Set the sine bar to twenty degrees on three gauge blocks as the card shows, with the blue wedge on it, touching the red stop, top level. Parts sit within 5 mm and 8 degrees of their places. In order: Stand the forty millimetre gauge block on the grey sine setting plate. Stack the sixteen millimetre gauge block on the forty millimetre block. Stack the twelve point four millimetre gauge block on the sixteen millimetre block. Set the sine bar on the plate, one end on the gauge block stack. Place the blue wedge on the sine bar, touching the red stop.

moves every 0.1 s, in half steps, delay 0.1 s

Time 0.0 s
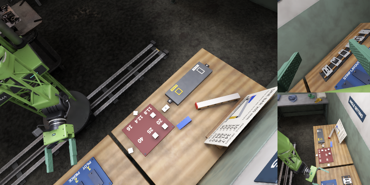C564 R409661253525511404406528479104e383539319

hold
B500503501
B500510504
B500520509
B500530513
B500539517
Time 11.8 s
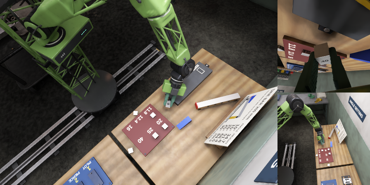C564 R509726333469576443594531490023e481575388

R508490506503468518500
R507492504503468518500
R506494505504468520500
R506492505504466520500
R508492506501466518500
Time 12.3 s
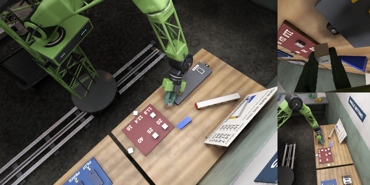C564 R511724334473573437587546516023e481573390

R506492506501468518500
R506494506502468520500
R506492506502468520500
R508492506502468520500
R508492506502468520500
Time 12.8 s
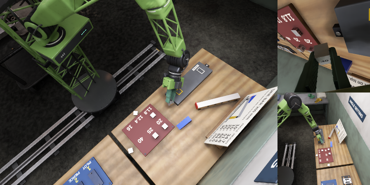C564 R513722336481570431569560542023e482572394

R506494506500468521500
R506494506500468521500
R508494506500468521500
R508492506501468523500
R506492506501468523500
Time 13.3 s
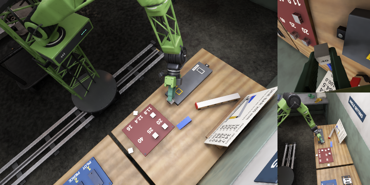C564 R515721338489568427537571560023e482570397

R506494506500468521500
R508494506498468521500
R509494508498468521500
R509494508498470521500
R506494506498470521500
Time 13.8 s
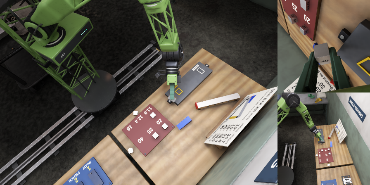C564 R517719340497565424503576565023e481569399

R508496506499470523500
R507496508498468521500
R507494508496468522500
R507494508496470522500
R509496508496470522500
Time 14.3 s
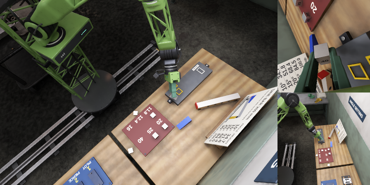C564 R519718342506564423469574560023e481568400

R508496506496468522500
R507494508496468522500
R507496508496470522500
R509496508494470523500
R509496508494470523500
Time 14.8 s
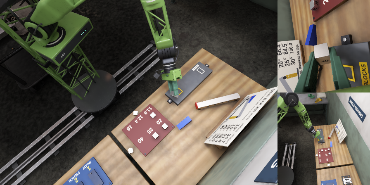C564 R521717344515563424439566543023e480566401

R507494508494470523500
R507496508494470523500
R509496508494468521500
R509496510492468521500
R507496510492470521500
